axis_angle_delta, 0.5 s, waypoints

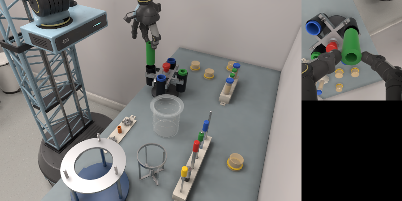R 481 147 270, 5 13 -99, -87 48 2, 33, tips 0 -30 176, 30 98 176, 0 26 178, -30 94 177. Base. Camera 977 -676 746, -39 65 -65, 86 51 0

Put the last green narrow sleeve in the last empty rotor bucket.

position: 0.0 0.0 -1.3; rotation: 0.01 -0.16 0.99 0.7; gripper: 1.9; thumb: 0.0 1.2 -0.4; index: 0.0 0.0 0.0; middle: 0.0 -1.9 -0.6; ring: 0.0 0.0 0.0
base: 0.0 0.0 0.0
